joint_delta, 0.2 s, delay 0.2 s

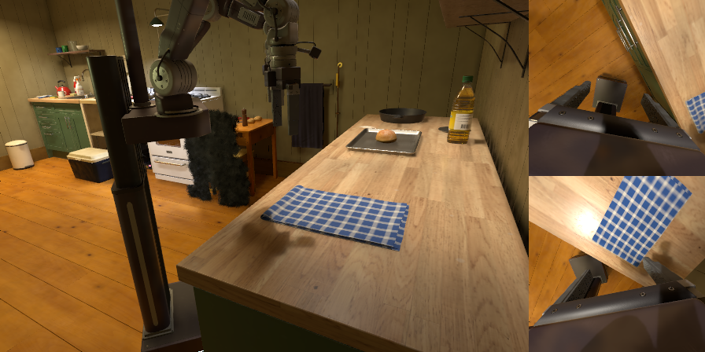R joints 46 23 102 0 55 -46, 317 -451 1130, 0 0 -100, 0 -100 0, 110. L joints -27 33 84 0 63 27, 438 -5 1135, 0 0 -100, 0 -100 0, 110. Torso joints 791. Camera 51 -1214 1297, 24 90 -35, 96 -28 -5

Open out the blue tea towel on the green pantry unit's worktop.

R499518476500507561500 L499501497500502501500
